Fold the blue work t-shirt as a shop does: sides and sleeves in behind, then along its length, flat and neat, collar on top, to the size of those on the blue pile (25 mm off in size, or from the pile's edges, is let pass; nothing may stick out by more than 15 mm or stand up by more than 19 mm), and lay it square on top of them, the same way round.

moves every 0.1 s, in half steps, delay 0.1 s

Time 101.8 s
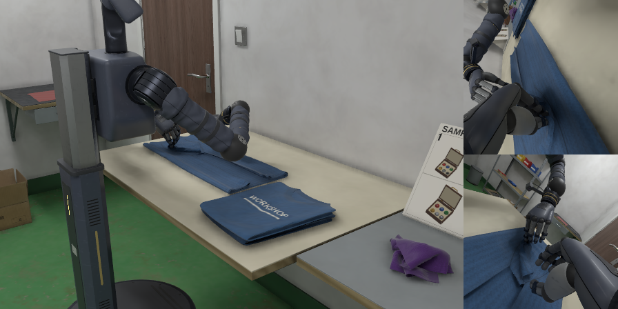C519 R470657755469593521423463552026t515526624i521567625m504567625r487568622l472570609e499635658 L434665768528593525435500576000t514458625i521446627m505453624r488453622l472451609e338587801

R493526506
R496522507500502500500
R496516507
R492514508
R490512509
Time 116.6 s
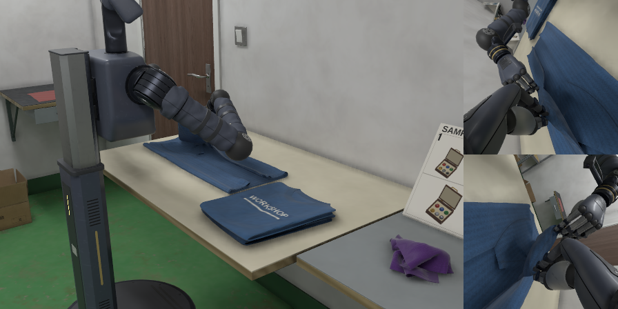C519 R473647759516588545418486556000t514542625i520552626m504546625r487547622l472549609e505630653 L446637778529593524435500576000t514458625i521446627m505453624r488453622l472451609e343583804

R519478518 L531466523
R513488509 L519478516
R505496503 L505492505
hold
hold
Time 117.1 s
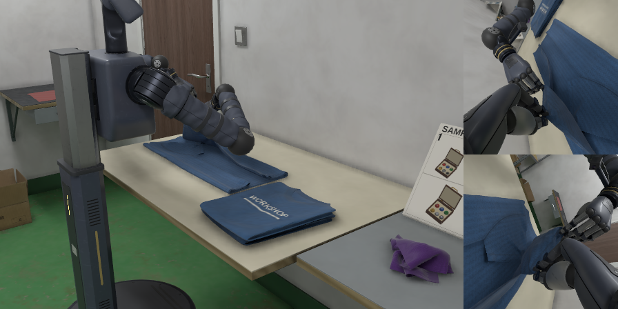C519 R477644762516588545418486556000t514542625i520552626m504546625r487547622l472549609e506628655 L452631782528593524435500576000t514458625i521446627m505453624r488453622l472451609e347582805

hold
hold
hold
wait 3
R502500501 L502498501
R506496507 L511494509
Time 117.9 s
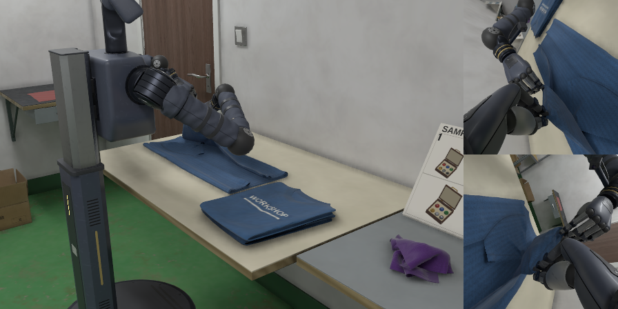C519 R477644762516588545418486556000t514542625i520552626m504546625r487547622l472549609e506628655 L452631782529593524435500576000t514458625i521446627m505453624r488453622l472451609e347582805

R511492511 L519488518
R514490513 L525486522
R516490512 L525486522500498500500
R516490514501502498500 L525486522
R514490513 L524486520
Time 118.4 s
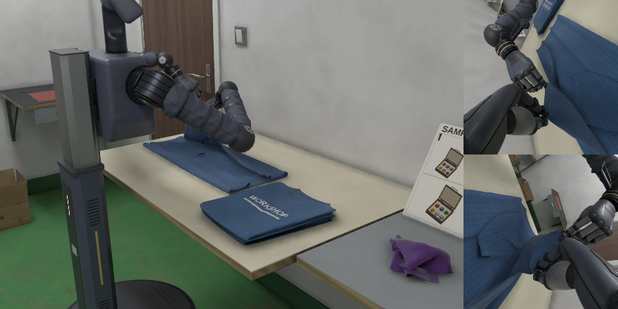C519 R481641765517587546418486556000t514542625i520552626m504546625r487547622l472549609e506626658 L458627788528593524435500576000t514458625i521446627m505453624r488453622l472451609e353583807

R514490513 L524486520
R514492515 L525486522
R514490515 L525486522
R514490513 L524486520
R516490512 L522486521
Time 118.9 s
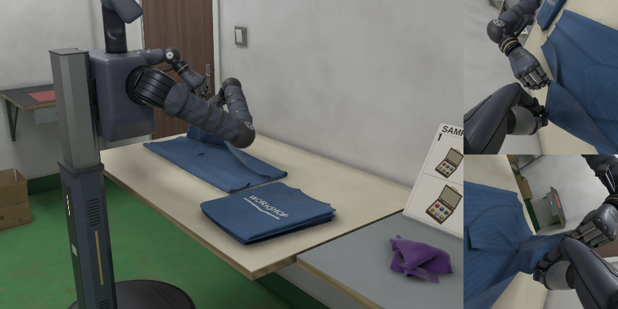C519 R485639769517587546418486556000t514542625i520552626m504546625r487547622l472549609e507624662 L465624794528593524435500576000t514458625i521446627m505453624r488453622l472451609e359583809

R513492511 L522486521
R508494506 L514492513
hold
R500500500
hold
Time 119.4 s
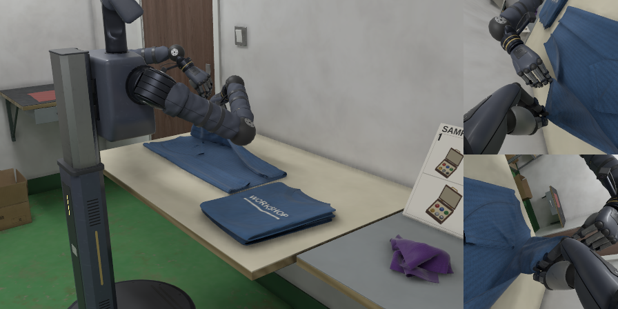C519 R487638771517587546418486556000t514542625i520552626m504546625r487547622l472549609e507622663 L468622797528593524435500576000t514458625i521446627m505453625r488453622l472451609e363583809

hold
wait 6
L500498500
L502498501
R507498502 L514496506
R512498507 L524496510
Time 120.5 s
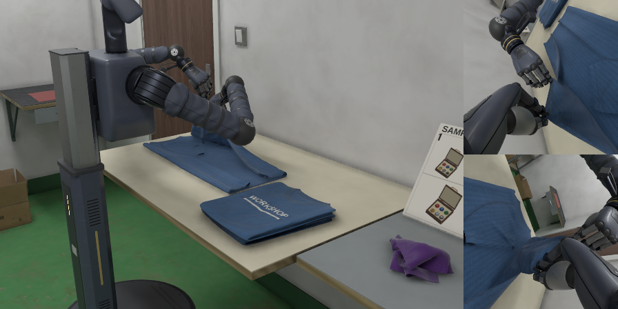C519 R487638771517587546418486556000t514542625i520552626m504546625r487547622l472549609e507622663 L468622797528593524435500576000t514458625i521446627m505453625r488453622l472451609e364583809

R515500508 L528496513e524494504
R514500506 L526496513
R512498507 L526496512502500499500
R514498506 L526496512
R514498506 L526494512
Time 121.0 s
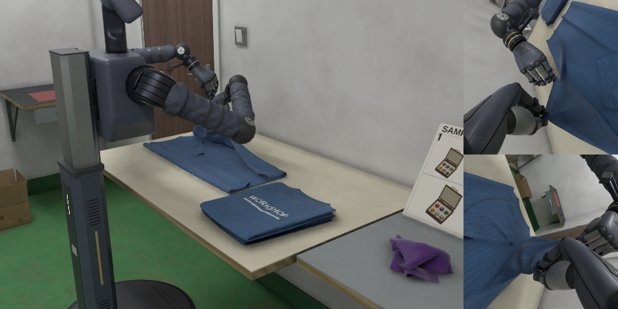C519 R490637773517587546418486556000t514542625i520552626m504546625r487547622l472549609e507621665 L476621800528593525435500576000t514458625i521446627m505453625r488453622l472451609e371582810

R512500505 L524496510
hold
L502498501
hold
hold
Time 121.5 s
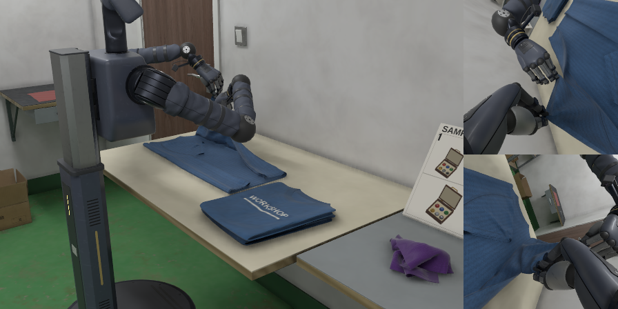C519 R493637774517587546418486556000t514542625i520552626m504546625r487547622l472549609e507620666 L480620802528593525435500576000t514458625i521446627m505453625r488453622l472451609e374582810

hold
R502500499
hold
hold
R495500497 L492500494
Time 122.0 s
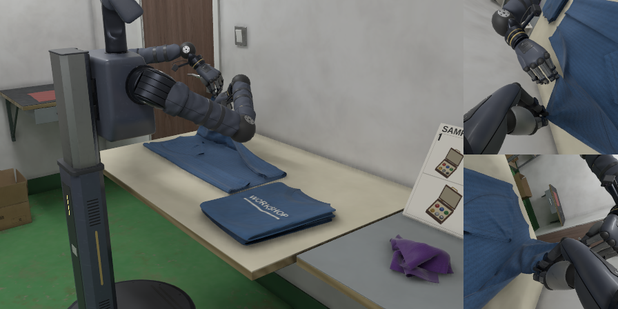C519 R493637774517587546418486556000t514542625i520552626m504546625r487547622l472549609e507620666 L480620802529593525435500576000t514458625i521446627m505453625r488453622l472451609e374582810

R490500492499500502500 L482502488
R484500486 L472500483499500498500
R479498485502500499500 L467498478
R479502483 L464500475501500498500
R479504483 L462502473
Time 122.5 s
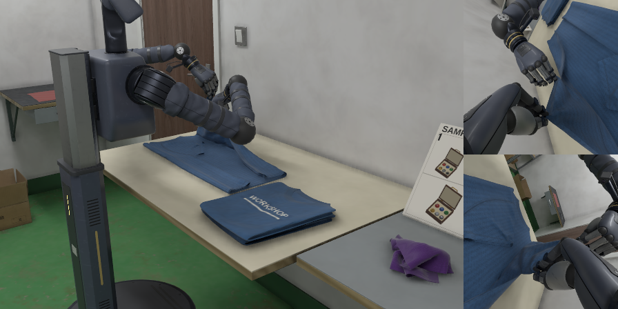C519 R488637771517587546418486556000t514542625i520552626m504546625r487547622l472549609e507622663 L473620797530592525435500576000t514458625i521446627m505453625r488453622l472451609e366582810

R476506482 L459506470502500499500
R474506480502500499500 L458508468
R474508480 L456512468501500498500
R472512481501500498500 L454516467
R472514481 L454522467501500498500
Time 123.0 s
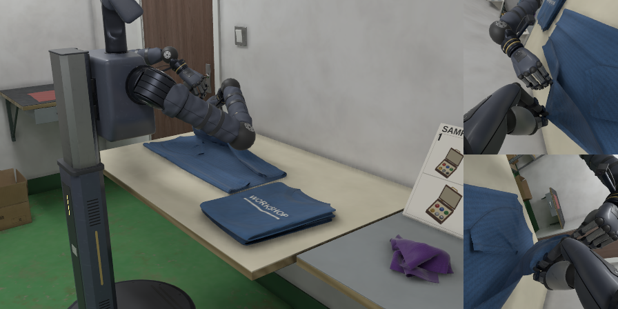C519 R481640766517586547418486556000t514542625i520552626m504546625r487547622l472549609e506626658 L461623789532591527435500576000t514458625i521446627m505453624r488453622l472451609e354583807

R474516480502500499500 L454526467
R474520480 L456530467502500499500
R474522480 L458534468501500498500
R476524480502500499500 L459538470
R476524482 L459540472502500499500
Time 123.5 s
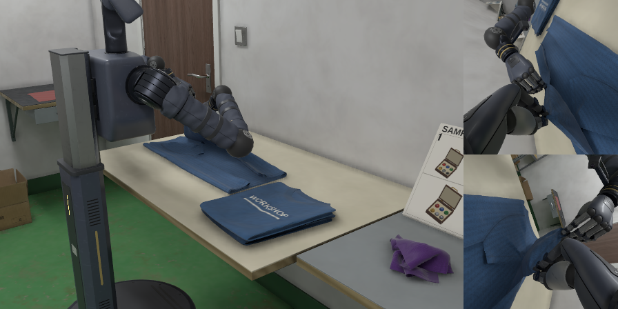C519 R474645760518586549418485556000t514542625i520552626m504546625r487547622l472549609e504631653 L448632780533590528435501576000t514458625i521446627m505453624r488453622l472451609e342583803

R479526483501500498500 L463544473502500499500
R479528485 L466546474501500498500
R482530486 L471548477
R484532488502500499500 L474550480501500498500
R487530489 L477550485
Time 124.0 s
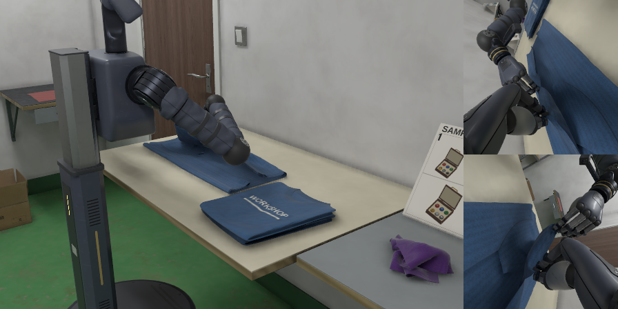C519 R469653756519585550418486556000t514542625i520552626m504546625r487547622l472549609e501636648 L440645773535589530434501575000t514458625i521446627m505453624r488453622l472451609e335583799

R487530491 L480550487502500499500
R490528492501500498500 L484548488501500498500
R492528492 L487546489501500498500
R494526493 L490544492
R495524495502502499500 L492540494501502498500
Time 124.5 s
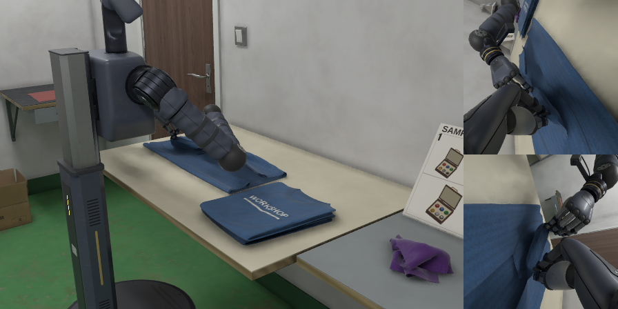C519 R466661754520584550418486556000t514542625i520552626m504546625r487547622l472549609e498639644 L435658770536588531434501575000t514458625i521446627m505453624r488453622l472451609e335584799

R497522497 L495536495503502497500
R497520497502500499500 L495532497
R499512498 L498520499
R499504498 L500508500
hold
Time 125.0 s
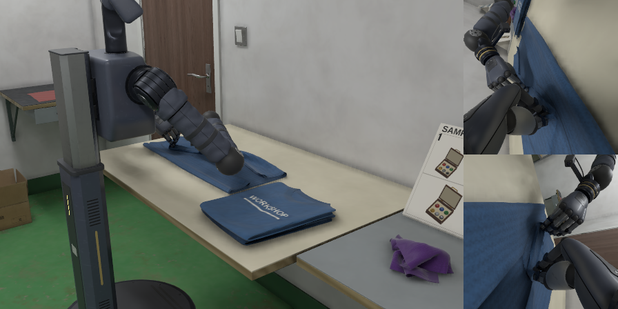C519 R465665754521583552418485556000t514542625i520552626m504546625r487547622l472549609e497641642 L435665770538587532435500576000t514458625i521446627m505453624r488453622l472451609e336587800

hold
R500500500
Rt502516493i500491496m500499498r500504500l499503500 Lt503484494i499512496m500500499r499497500l500497501
Rt502501497i500502499m500509500r499514502l498511501 Lt502499498i500498500m500493501r499486502l499492501
Rt501487500i500513499m499520501r499517500l499519501 Lt502511499i500489499m499483501r500483501l500482501
Rt501484500i499510498m499520500r500517499l501519500 Lt502514500i500486499m500485501r500483499l501483500
Rt500482501i500515499m500513500r501510499l502511499 Lt501518500i500485498m500489500l501487499
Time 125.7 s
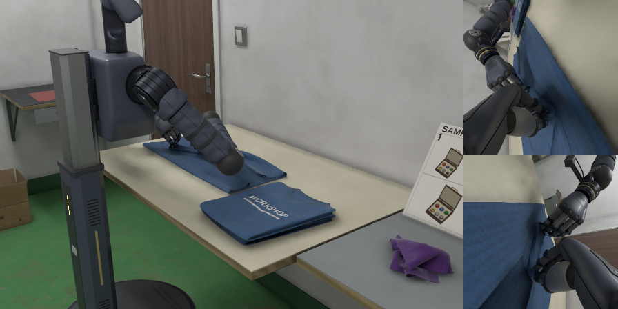C519 R465665753521583552418485556007t515537624i521559625m504559626r487560623l471562610e497641642 L435665770538587532435500576004t515462624i521442627m504443625r487440623l471439610e336587800

Rt500491500i500507500m501506499r501506500l501505499 Lt500510500i500492499m500492500r500494499l501494499
Rt500497500m501502500 Lr500497500l500497499
Rl500501500
Ll500499500
hold
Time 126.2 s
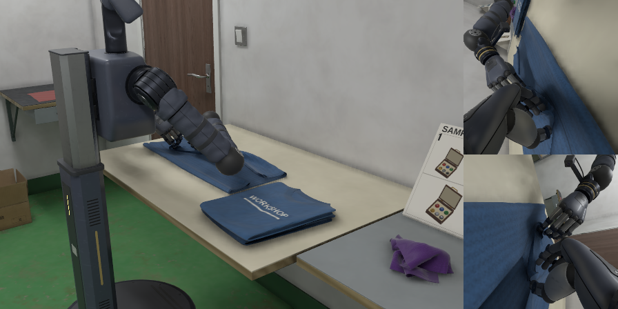C519 R465665754521583552418485556028t515525624i521569625m504568625r488568622l472571609e497641642 L435665770538587532435500576029t515475624i521431625m504432625r487431622l472429609e336587800

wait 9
R500498500 L499498498
R497488497496500501500 L498488499499498502500
R496478495493498504500 L495480497497498505500
R498476494493498504500 L493476498495500505500
R499478496493500504500 L494476500493500506500
R501478496493500504500 L496480501494500508500
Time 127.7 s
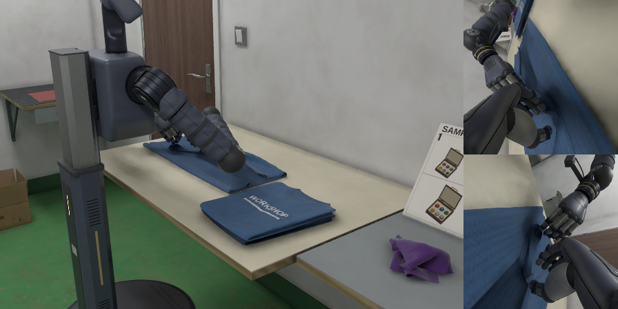C519 R465661752518586548418486556028t515525624i521569625m504568625r488568622l472571609e499639644 L433661769535589530435500576029t515475624i521431625m504432625r487431622l472429609e334584799

R503480495491500506500 L499480502494500508500
R507484496489504507500 L499482504492498508500
R509484495488510508500 L500484506491496511500
R512484492486514508500 L500484508489496511500
R518486489484516511500 L501484510489496511500
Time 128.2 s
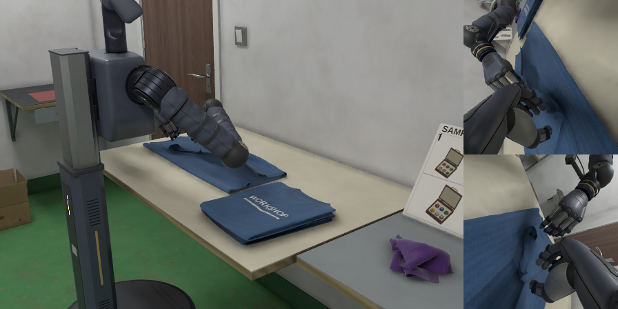C519 R466656751515591538422487561028t515525624i521569625m504568625r488568622l472571609e501636647 L432656770526594523433500574029t515475624i521431625m504432625r487431622l472429609e334583799

R523486487484516511500 L500486515489496513500
R527488484486514508500 L501486518489496511500
R531490483486514508500 L501486518489494511500
R535492482484514509500 L501488520491494513500
R538492481484514509500 L502490522491496513500
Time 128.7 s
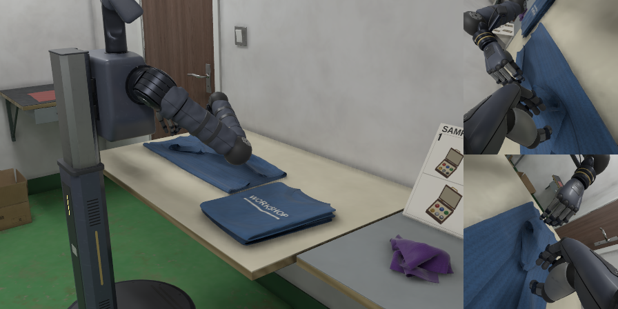C519 R473653746510597522433490573028t515525624i521569625m504568625r488568622l472571609e504632646 L432652774514598514430500571029t515475624i521431625m504432625r487431622l472429609e336583800

R538494481486514508500 L502492522489496511500
R523496487 L502494514
R507498496499502502500
L500500500500500500500
L500500500
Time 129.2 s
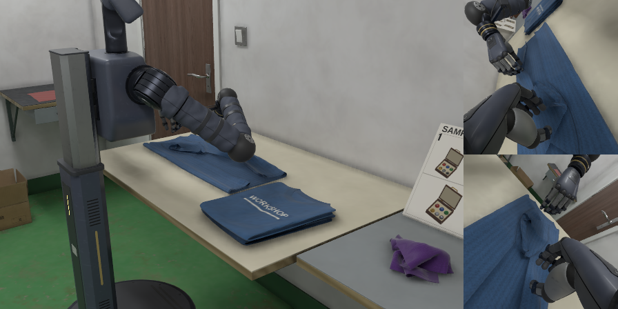C519 R479652742507599514439493579028t515525624i521569625m504568625r488568622l472571609e506631645 L432651778508599508428500570029t515475624i521431625m504432625r487431622l472429609e337584801

R500500500
R504502499
R526510495496500501500
R548518493493502504500
R556520491493502506500 L500500500
